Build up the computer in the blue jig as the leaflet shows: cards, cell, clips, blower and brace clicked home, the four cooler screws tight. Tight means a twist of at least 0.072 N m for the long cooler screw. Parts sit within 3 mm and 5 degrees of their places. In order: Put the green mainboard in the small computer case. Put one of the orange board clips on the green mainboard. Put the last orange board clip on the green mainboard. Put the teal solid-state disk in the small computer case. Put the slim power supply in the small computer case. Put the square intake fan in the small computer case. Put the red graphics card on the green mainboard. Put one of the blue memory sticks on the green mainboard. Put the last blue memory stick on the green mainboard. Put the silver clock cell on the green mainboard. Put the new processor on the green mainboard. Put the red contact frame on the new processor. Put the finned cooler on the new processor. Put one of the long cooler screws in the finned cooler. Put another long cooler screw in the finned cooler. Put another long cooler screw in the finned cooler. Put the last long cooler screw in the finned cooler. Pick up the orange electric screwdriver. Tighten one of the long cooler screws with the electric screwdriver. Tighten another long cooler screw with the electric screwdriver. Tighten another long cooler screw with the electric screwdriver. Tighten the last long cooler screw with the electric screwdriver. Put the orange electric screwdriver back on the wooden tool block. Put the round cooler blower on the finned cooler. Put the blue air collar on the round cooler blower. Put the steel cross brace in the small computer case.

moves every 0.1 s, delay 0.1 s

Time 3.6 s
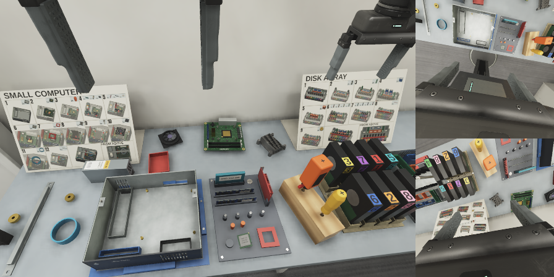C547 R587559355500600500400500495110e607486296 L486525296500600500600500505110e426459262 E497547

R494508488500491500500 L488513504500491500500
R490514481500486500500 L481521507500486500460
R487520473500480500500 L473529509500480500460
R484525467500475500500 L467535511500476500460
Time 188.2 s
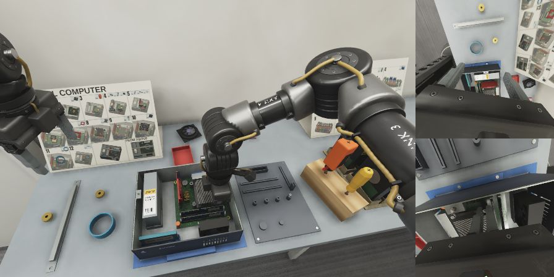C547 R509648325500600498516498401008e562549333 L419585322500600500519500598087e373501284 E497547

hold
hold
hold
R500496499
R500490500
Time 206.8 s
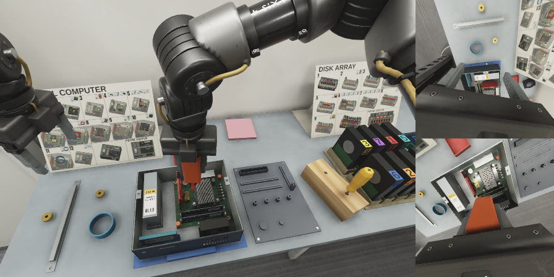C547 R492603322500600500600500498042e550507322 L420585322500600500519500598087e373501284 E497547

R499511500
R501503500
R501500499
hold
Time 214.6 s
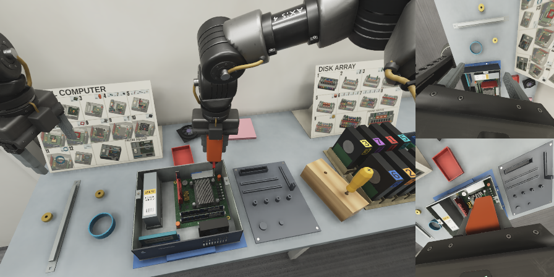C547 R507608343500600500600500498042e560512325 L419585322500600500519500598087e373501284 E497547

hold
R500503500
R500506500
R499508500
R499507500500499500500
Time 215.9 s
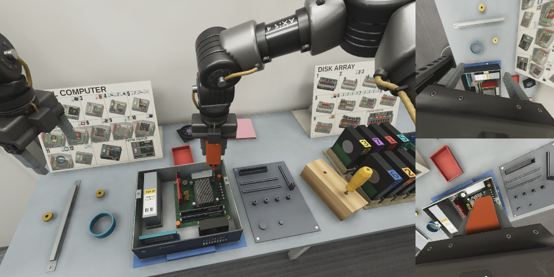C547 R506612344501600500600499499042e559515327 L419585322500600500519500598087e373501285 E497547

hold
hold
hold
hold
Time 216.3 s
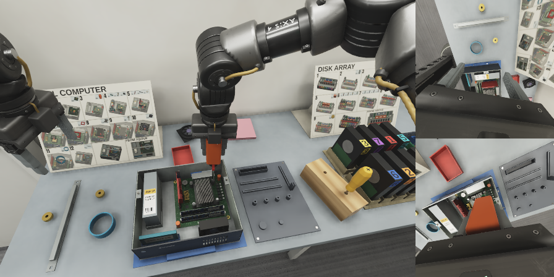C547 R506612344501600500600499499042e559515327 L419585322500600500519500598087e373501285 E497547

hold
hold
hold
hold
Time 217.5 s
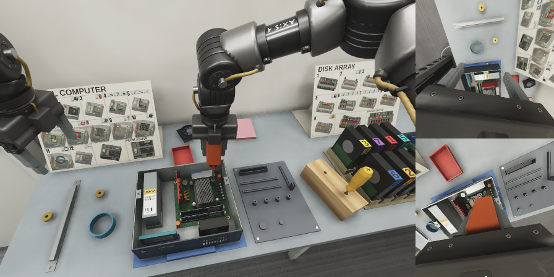C547 R506612344500600500600500500042e559515327 L419585322500600500519500598087e373501285 E497547

hold
hold
hold
hold
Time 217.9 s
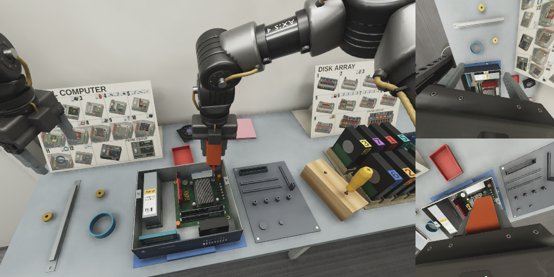C547 R506612344501600500600499500042e559515327 L419585322500600500519500598087e373501285 E497547

hold
hold
hold
hold
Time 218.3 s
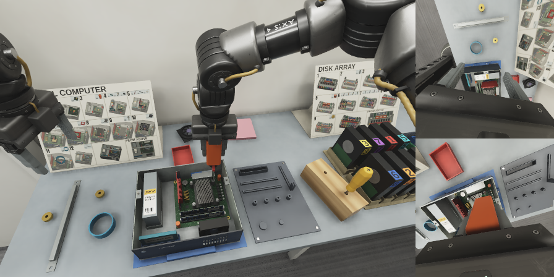C547 R506612344501600500600499502042e559515327 L419585322500600500519500598087e373501285 E497547

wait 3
R501506501
R501504501
R501503501
R501501501
R501501501500501500500
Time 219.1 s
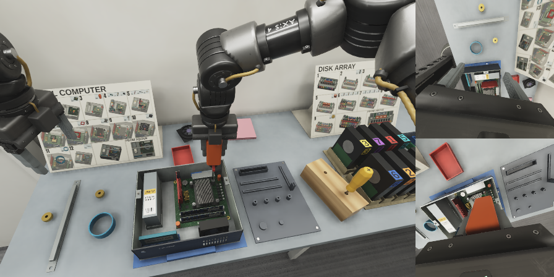C547 R506612343500600500600500503042e559515327 L419585322500600500519500598087e373501284 E497547

R501500500500497500500
R500500500500495500500
R500500500500493500500
R500499500500495500500
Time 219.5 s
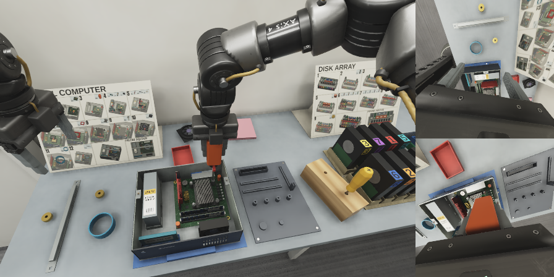C547 R506612343500600499600500508042e559515327 L419585322500600500519500598087e373501284 E497547

hold
R500498500
R500497500
R500495500
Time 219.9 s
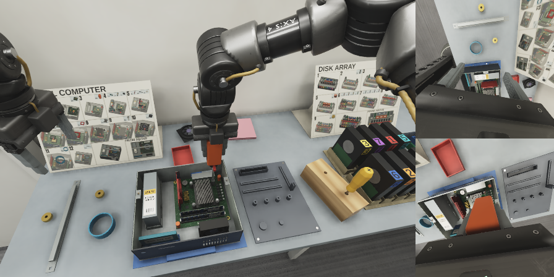C547 R506612343500600499599500511042e559515326 L419585322500600500519500598087e373501284 E497547

R500495500
R500494499
R501492499
R501487495
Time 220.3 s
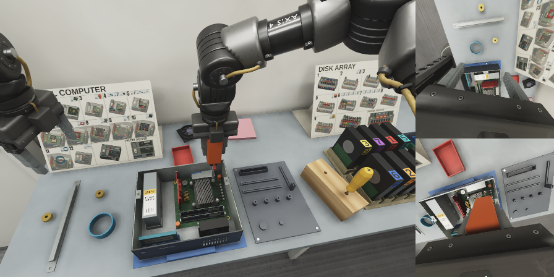C547 R507610343500600500599500511042e560513326 L419585322500600500519500598087e373501284 E497547

R502483489500502500500
R504488478500504500500
R506497468500506500500e510494498
R507503465500507500500e508497499
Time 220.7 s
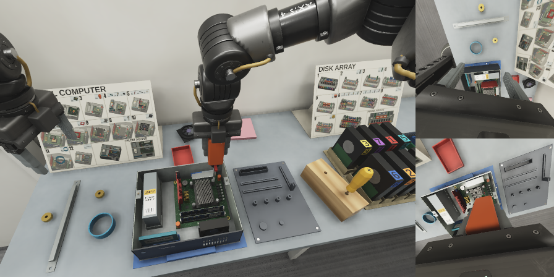C547 R508606337500600500600500507042e562510324 L419585322500600500519500598087e373501284 E497547

R506504468500506500500e505500500
R504504478499504500500e503502501
R502503488e502502501
hold
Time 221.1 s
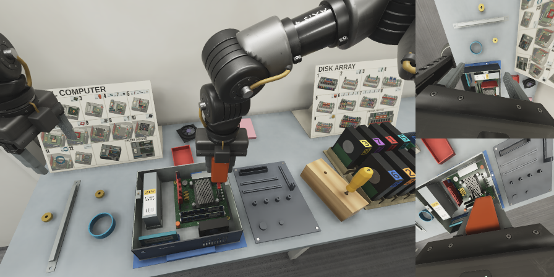C547 R510608325500600500600500499042e565510325 L419585322500600500519500598087e373501284 E497547

hold
hold
hold
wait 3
R500502499
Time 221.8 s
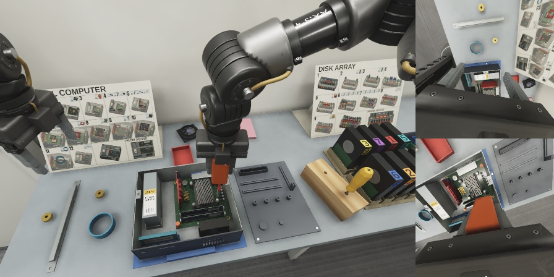C547 R510608325500600499600500499042e565510325 L419585322500600500519500598087e373501284 E497547

R499505498
R499508498
R500508499
R500508500
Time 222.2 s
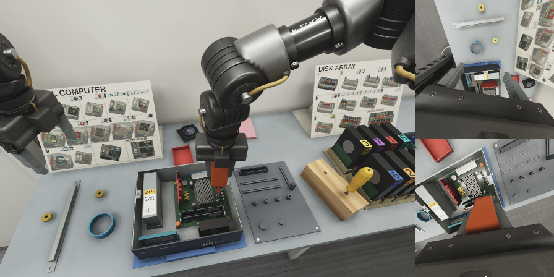C547 R509611324500600499600500499042e564512325 L419585322500600500519500598087e373501284 E497547

R500507499
R500509499
R500511499
hold
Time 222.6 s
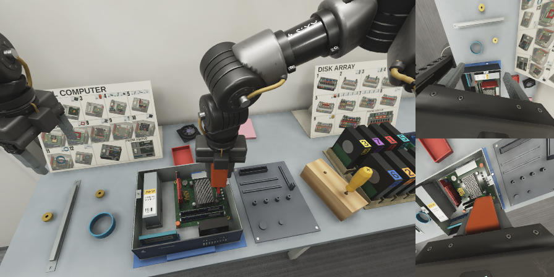C547 R509612325501600501600499499042e563513327 L419585322500600500519500598087e373501285 E497547

hold
hold
R501511500
hold
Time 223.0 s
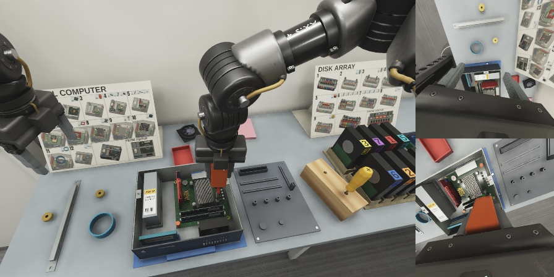C547 R509612325501600500600499499042e563513327 L419585322500600500519500598087e373501285 E497547

hold
hold
hold
hold
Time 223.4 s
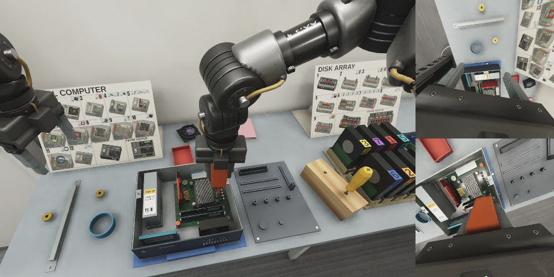C547 R509612325501600500600499499042e563513327 L419585322500600500519500598087e373501285 E497547

hold
hold
hold
hold
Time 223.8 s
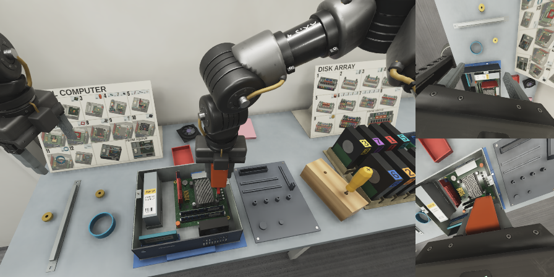C547 R509612325500600500600500499042e563513327 L419585322500600500519500598087e373501285 E497547

hold
hold
hold
hold
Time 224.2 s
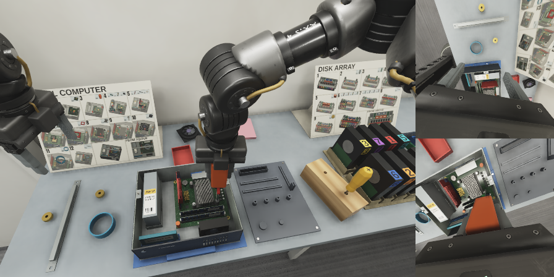C547 R509612325500600500600500499042e563513327 L419585322500600500519500598087e373501285 E497547

hold
hold
hold
hold
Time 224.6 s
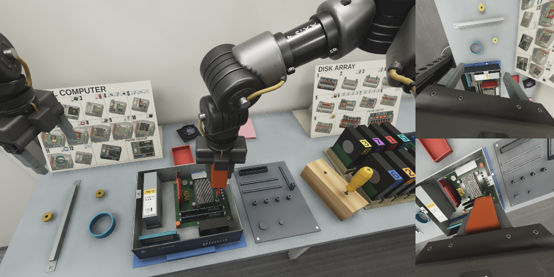C547 R509612325500600500600500499042e563514327 L419585322500600500519500598087e373501284 E497547

hold
hold
hold
R501507500499502501500
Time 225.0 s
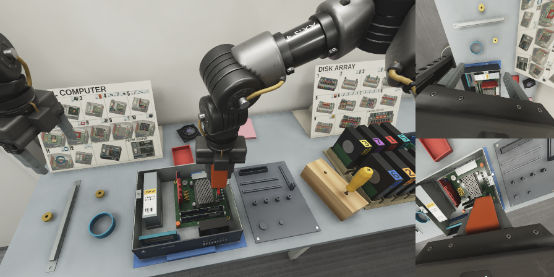C547 R509612325501600500600499501042e563514326 L419585322500600500519500598087e373501284 E497547

hold
hold
hold
hold
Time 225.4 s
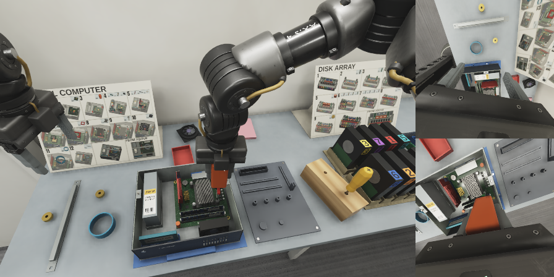C547 R509612325500600500600500501042e563514327 L419585322500600500519500598087e373501284 E497547

hold
R500506500
R500504500
R500502500
R500501500
R500500499499499500500
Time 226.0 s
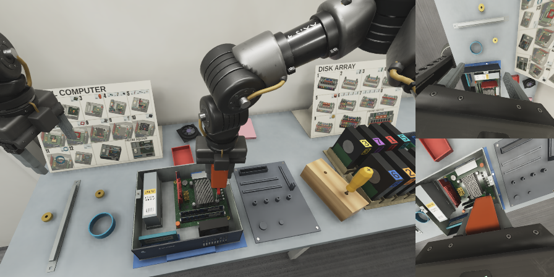C547 R509612325500600500600500500042e563513326 L419585322500600500519500598087e373501284 E497547

R500500499500495500500
R500500499500493500500
R500499500499492500500
hold
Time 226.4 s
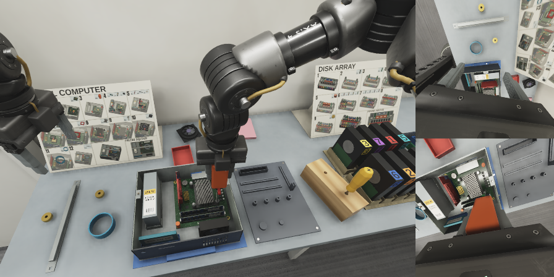C547 R509612324500600500600500508042e563513326 L419585322500600500519500598087e373501284 E497547

hold
R500498499
R500496499
R500495499
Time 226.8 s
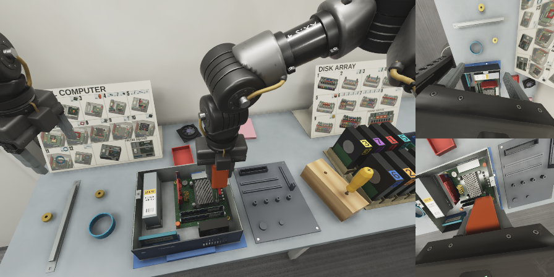C547 R509612324500600500599500510042e563513326 L419585322500600500519500598087e373501284 E497547

R500495499
R500495500
R500493500
R497488502e499489495
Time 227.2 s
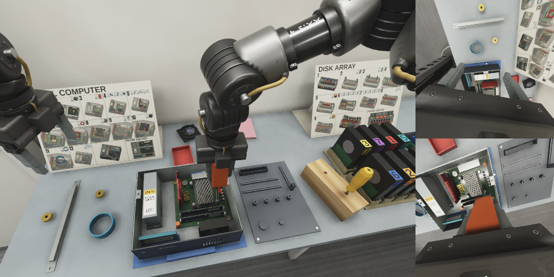C547 R509610324500600499599500510042e564512325 L419585322500600500519500598087e373501284 E497547

R493484505e496489495
R483488511500502500500e487493496
R474493518501504500500e477499498
R469500523501506500500e471505499
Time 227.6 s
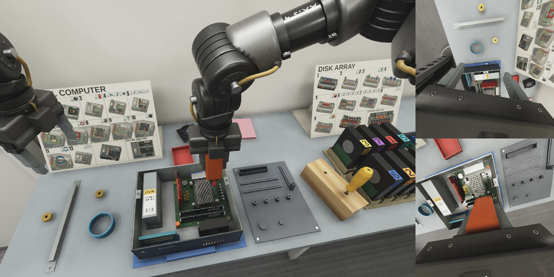C547 R502605329500600500600500508042e558509324 L419585322500600500519500598087e372501284 E497547

R467503524500506500500e468509500
R470505522500505501500e470510499
R475504518501504501500
R485503510
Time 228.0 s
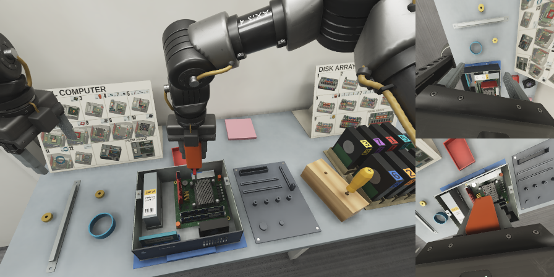C547 R491607337500600499600500501042e549512323 L420585322500600500519500598087e373501284 E497547

R492501505500501500500
R497499502500501500500
hold
hold
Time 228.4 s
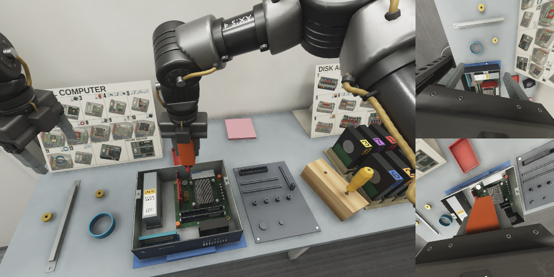C547 R488608340500600499600500498042e543514323 L419585322500600500519500598087e373501284 E497547

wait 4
R501502500
R501505500
R500508500
R500508500
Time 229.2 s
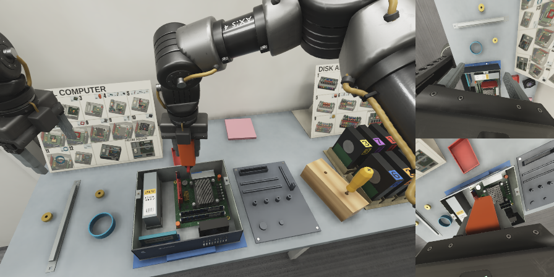C547 R488609340500600499600500498042e543515324 L419585322500600500519500598087e373501284 E497547

R500508500
R500507500
R501508499
R501510500
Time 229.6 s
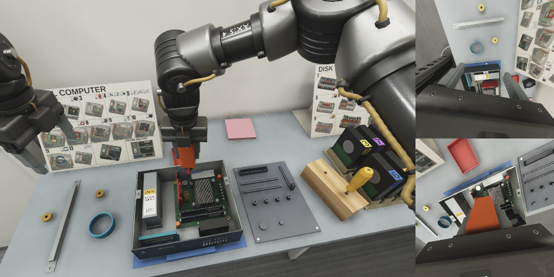C547 R488611340500600500600500498042e543516324 L419585322500600500519500598087e373501284 E497547

hold
hold
hold
R501510500
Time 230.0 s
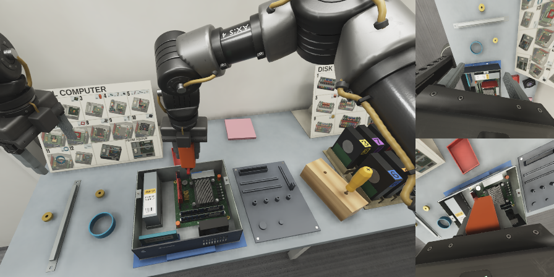C547 R488611341500600500600500498042e543517325 L419585322500600500519500598087e372501285 E497547

hold
hold
hold
hold
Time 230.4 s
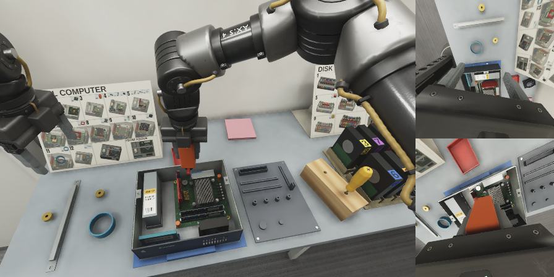C547 R488612341500600500600500498042e543517325 L419585322500600500519500598087e372501285 E497547

hold
hold
hold
hold
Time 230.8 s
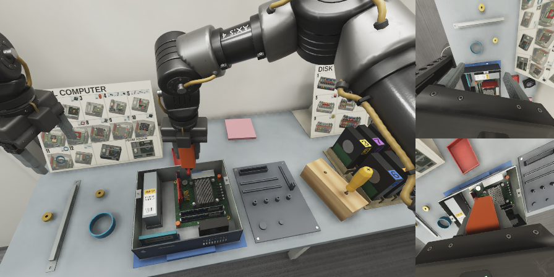C547 R488612341500600500600500498042e543517325 L419585322500600500519500598087e373501285 E497547

hold
hold
hold
hold
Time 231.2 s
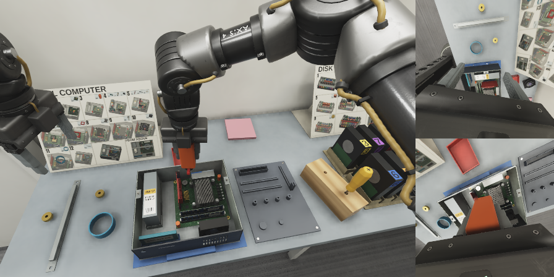C547 R488612341500600500600500498042e543517325 L419585322500600500519500598087e373501285 E497547

hold
hold
hold
hold
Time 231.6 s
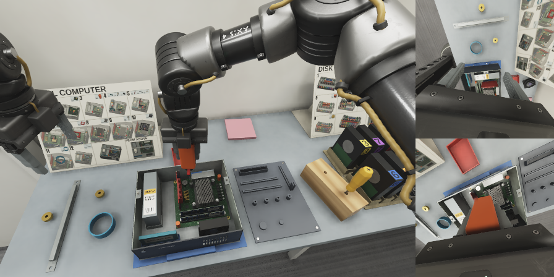C547 R488612340500600500600500499042e543517325 L419585322500600500519500598087e373501284 E497547

hold
hold
hold
hold
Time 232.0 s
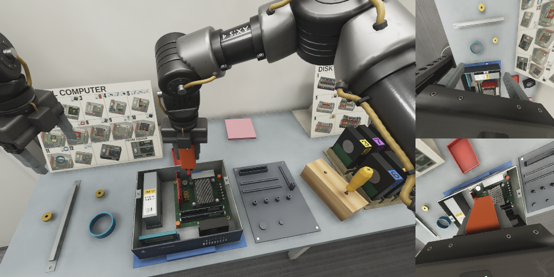C547 R488612340500600500600500499042e543517325 L419585322500600500519500598087e373501284 E497547

R501507500500501500500
hold
hold
hold
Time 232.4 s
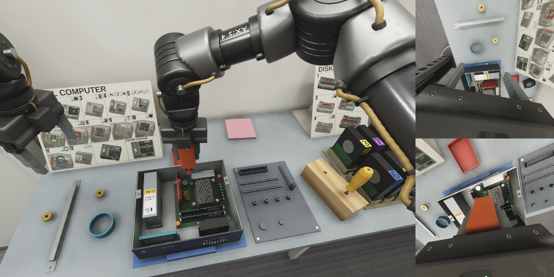C547 R488612340500600500600500501042e542517325 L419585322500600500519500598087e373501284 E497547

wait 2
R501505501
R501504501
R501502501
R501501501
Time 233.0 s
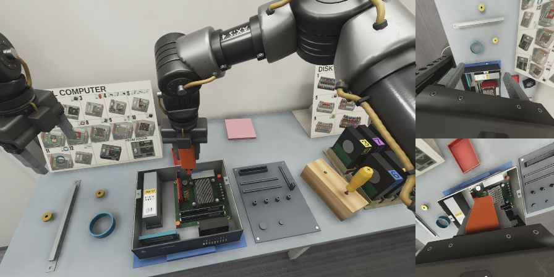C547 R488612340500600500600500501042e543517325 L419585322500600500519500598087e373501284 E497547

R501501500500499500500
R501500500500495500500
R500500500500493500500
R500499500500493500500
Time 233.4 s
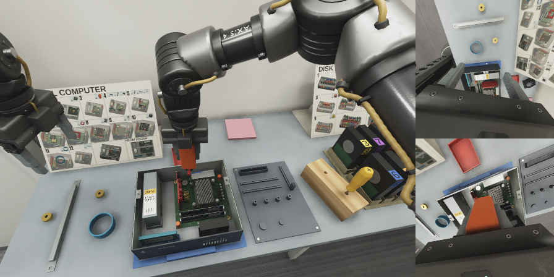C547 R488612340500600500600500504042e543517324 L419585322500600500519500598087e373501284 E497547

R500499500500495500500
hold
R500498500
R500496500
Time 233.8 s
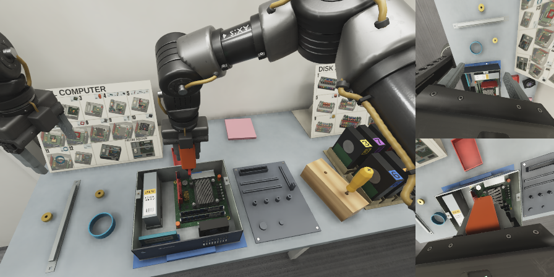C547 R488612340500600500599500511042e543516324 L419585322500600500519500598087e373501284 E497547

R500495500
R500495499
R500494499
R501491500
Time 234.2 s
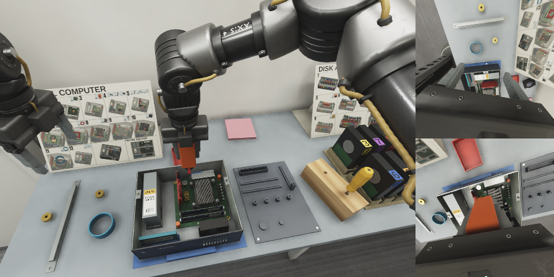C547 R488611340500600500599500511042e543515324 L419585322500600500519500598087e373501284 E497547

R502483501
R503474503500502500500
R508469509500505500500
R515470516500509500500
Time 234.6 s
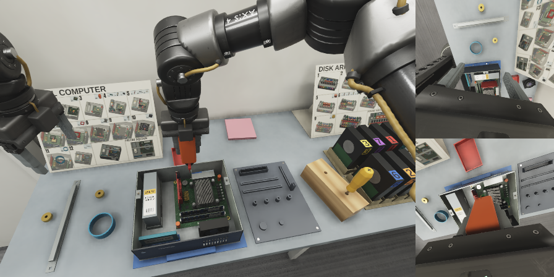C547 R489604341500600500600500510042e544511322 L419585322500600500519500598087e373501284 E497547

R521477524500513500500
R526484530500515499500
R529492533500517500500
R530497534500518500500
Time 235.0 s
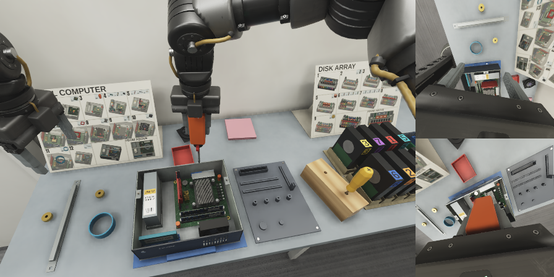C547 R497594350500600500600500493042e550507322 L419585322500600500519500598087e373501284 E497547

R530500534500518500500e511505505
R530501534500518500500e508506504
R530503534501518500500e506508505
R529505533501518500500
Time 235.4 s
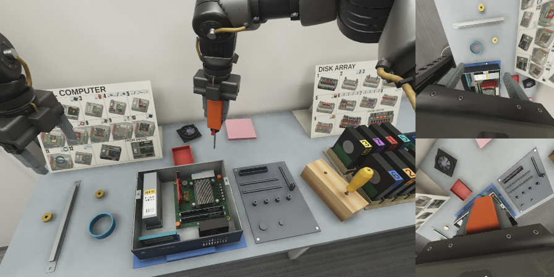C547 R510594365500600499594500467042e555509324 L419585322500600500519500598087e373501284 E497547

R525506529500515500500
R520508523500512499500
R512506514501508499500
R506502507501504500500
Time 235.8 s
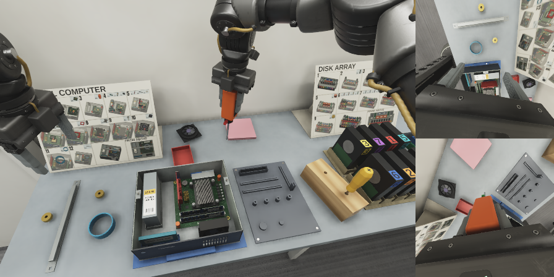C547 R521598378500600499583499445042e555515326 L419585322500600500519500598087e372501284 E497547

hold
hold
hold
hold
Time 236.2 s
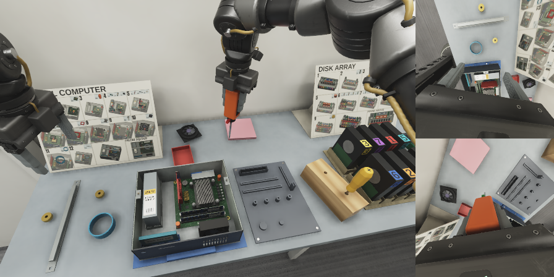C547 R522598379500600500582500443042e556516327 L419585322500600500519500598087e373501284 E497547

B500500497
B500500487
B500500472
R503499500 L502499500 B500500458
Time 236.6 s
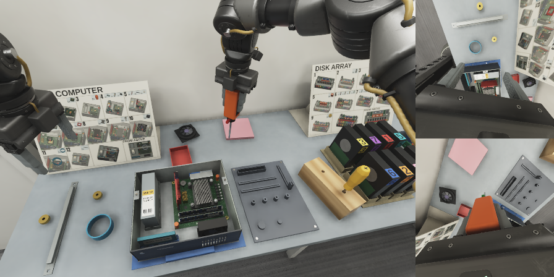C547 R522598379500600500582500443042e557516327 L420585322500600500519500598087e373501284 E497547

L504499501 B500500446
B500500437
R502499499500501500500 B500500430
B500500426
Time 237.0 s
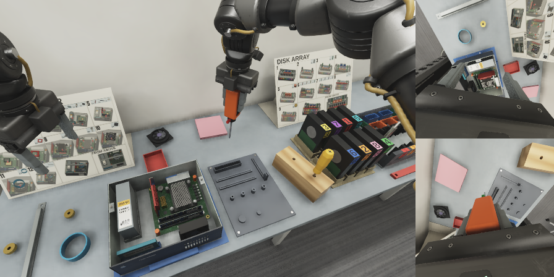C547 R522599379500600500582500443042e553516328 L420585322500600500519500598087e371501280 E497547

B499500426
B499500430
B500500435
B500500444
